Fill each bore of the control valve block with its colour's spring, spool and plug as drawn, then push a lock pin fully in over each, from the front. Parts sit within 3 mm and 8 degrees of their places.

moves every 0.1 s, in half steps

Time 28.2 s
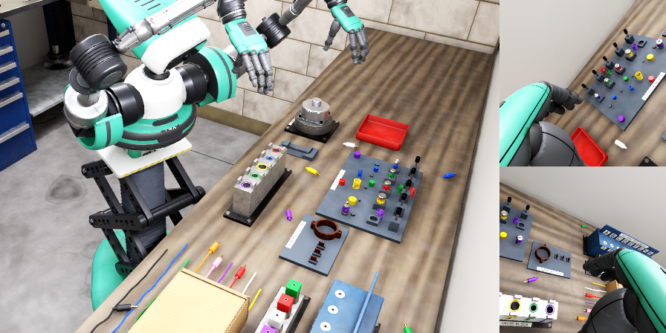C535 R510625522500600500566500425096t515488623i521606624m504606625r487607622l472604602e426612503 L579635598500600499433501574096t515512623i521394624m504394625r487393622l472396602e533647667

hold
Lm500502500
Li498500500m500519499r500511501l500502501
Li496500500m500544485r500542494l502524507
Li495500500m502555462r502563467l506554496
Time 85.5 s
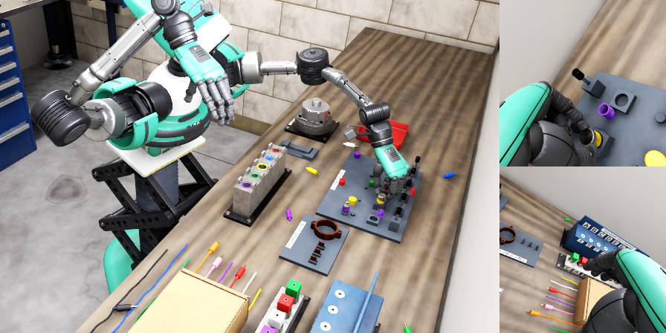C535 R487625482500600500577501436096t515488623i521606624m504606625r487607622l472604602e409635481 L604699512500600500446500584008t515470624i516438625m506456573r490460565l479461558e563654613

L498476501t501489497m500500497r500500497l501499497
L496454501m500500497r500500497l501499497
L478442504500506500500m500500497r500500497e496474506
L455442507500514500500t501489497m500500497r500500497l500500498e497470519
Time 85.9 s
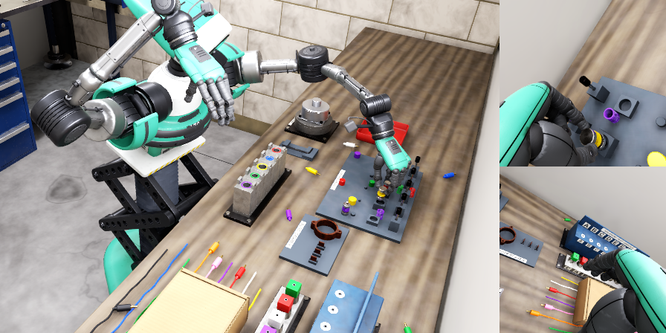C535 R487625482499600500577501436096t515488623i521606624m504606625r487607622l472604602e409635481 L604693512500600500446500584007t515469624i516438625m507456570r490460561l479460555e562651613

L425454511500524500500e500474537
L401468516500530500500m500500497r500499497l500500498
L390474516501534502500
L390474516501534502500m500500497l500499498
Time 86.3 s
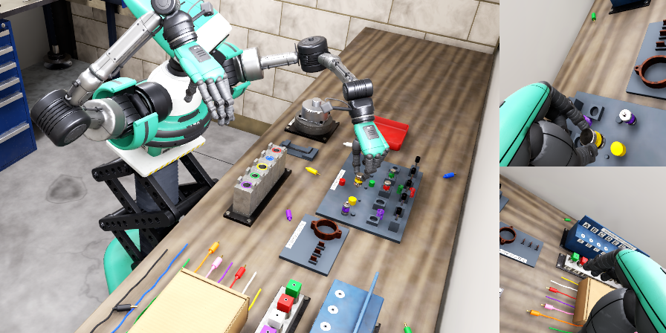C535 R487625482500600500577501436096t515488623i521606624m504606625r487607622l472604602e409635481 L584684515501600500465500594007t515469624i516438625m507456566r490459558l479460552e562647621

L390474516501534502500e499488529
L388476517501534502500m500499498r500499499e496484523
L388474517501534502500
L388474517501534502500
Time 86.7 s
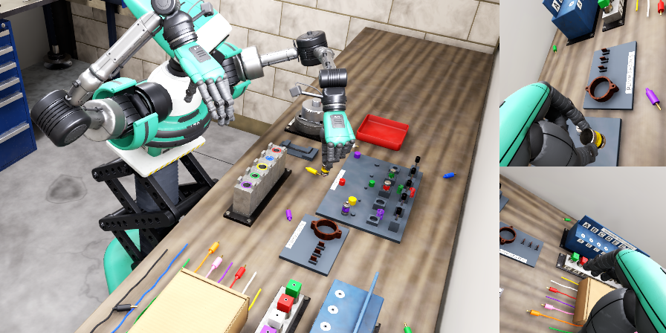C535 R486625482499600500577501436096t515488623i521606624m504606625r487607622l472604602e409635481 L561679519501600500488500599008t515469624i516438625m507455563r490458557l478459551e562644626

L390474516500534500500m500500499r499499499l500499500
L390474516501534502500
L389474514501534502500e495488493
L391478514501534502500e493484488
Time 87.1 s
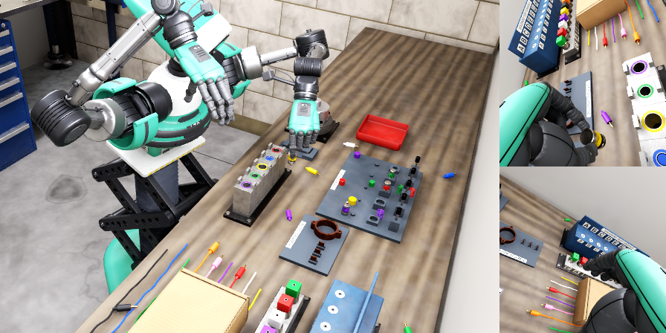C535 R487625482500600500577501436096t515488623i521606624m504606625r487607622l472604602e409635481 L538674522501600500513500599008t515469624i516438625m507455563r490458556l478458551e561643627

L405492515501530502500e496490489
L425508513501524502500e499498492
L457522506e502506495
L486528502500504500500
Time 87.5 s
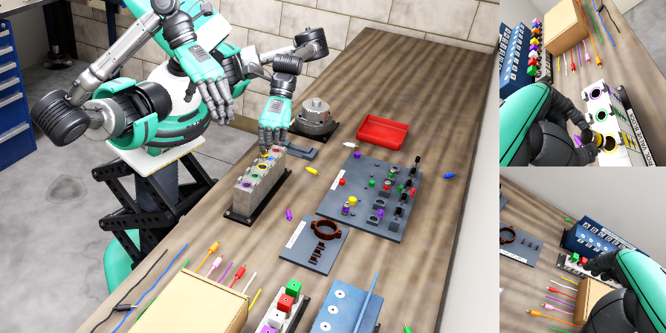C535 R486625482500600500577501436096t515488623i521606624m504606625r487607622l472604602e409635481 L523674525501600500529499596008t515469624i516438625m507455563r490458556l478458551e561641625

L498518501
hold
hold
L500500500
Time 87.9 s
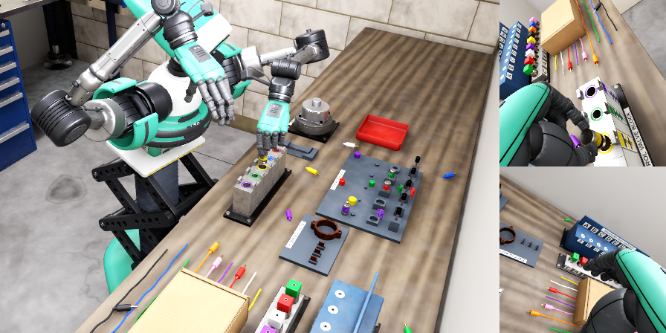C535 R487625482500600500577501436096t515488623i521606624m504606625r487607622l472604602e409635481 L522677525501600500529499596008t515469624i516438625m507455563r490458556l478458551e561642625

hold
L500504500
L498512501
L499518503
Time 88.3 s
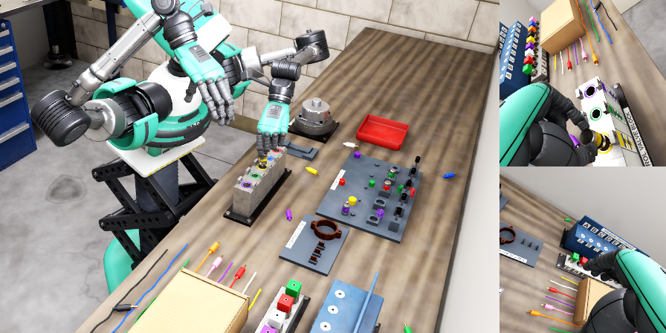C535 R487625482500600500577501436096t515488623i521606624m504606625r487607622l472604602e409635481 L522678525501600500529499596008t515469624i516438625m507455563r490458556l478458551e561643625

L501516502
L500514500
L498518501
L498522501
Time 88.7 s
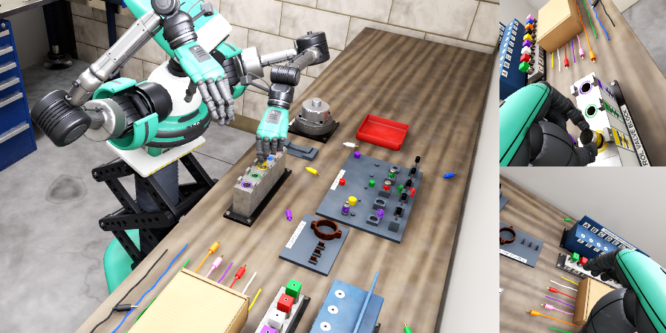C535 R486625482500600500577501436096t515488623i521606624m504606625r487607622l472604602e409635481 L522682525501600501529499596008t515469624i516438625m507455563r490458556l478458551e562644625

L500522500
L500516500
L500508500
hold
